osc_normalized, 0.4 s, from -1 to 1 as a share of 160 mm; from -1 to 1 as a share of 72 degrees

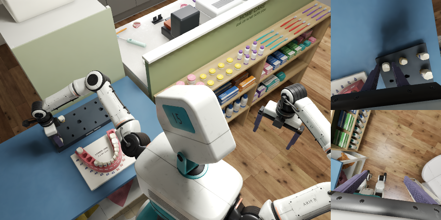R 412 -155 293, 0 0 -100, 0 -100 0, 128. L -62 711 51, 0 0 -100, 42 91 0, 42. Base. Camera -284 -199 1235, 47 40 -79, 61 -79 -4

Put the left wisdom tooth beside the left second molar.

[0.000, 0.000, 0.000, 0.000, 0.000, 0.000, -1.00, 0.001, 0.000, -0.005, 0.000, 0.000, 0.000, 1.00, 0.000, 0.000, 0.000]
